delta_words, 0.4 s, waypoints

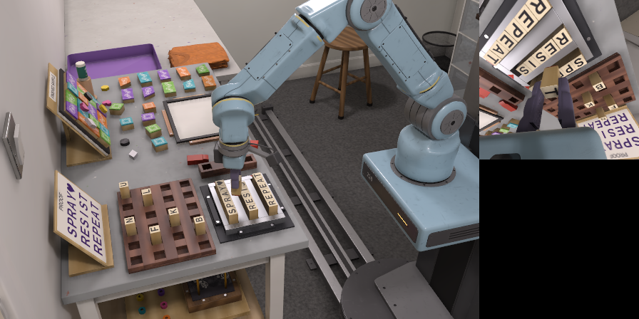R -29 702 896, 0 100 0, -16 0 -99, 20. Base. Camera 794, -2 58 81, 100 3 0

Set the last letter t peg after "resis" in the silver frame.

R left 1 down 2 away 34 cw 25 close 20 B500500500
